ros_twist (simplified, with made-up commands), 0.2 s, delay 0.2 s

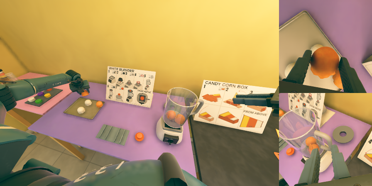R 436 -261 378, 53 61 -59, 76 -65 1, 21. L 544 586 144, 32 29 -90, 66 -75 -1, 49. Base. Head 15 40. Camera 111 22 608, 74 20 -64, 26 -97 0

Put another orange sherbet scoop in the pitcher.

right_twist: {linear: {x: 0.000, y: 0.000, z: 0.000}, angular: {x: 0.00, y: 0.00, z: 0.00}}
right_gripper: {position: 0.021}
left_twist: {linear: {x: -0.022, y: -0.249, z: 0.130}, angular: {x: -0.37, y: 0.40, z: 0.03}}
left_gripper: {position: 0.047}
cmd_vel: {linear: {x: 0.000, y: 0.000}, angular: {z: 0.00}}
head: {pan: 0.00, tilt: 0.00}
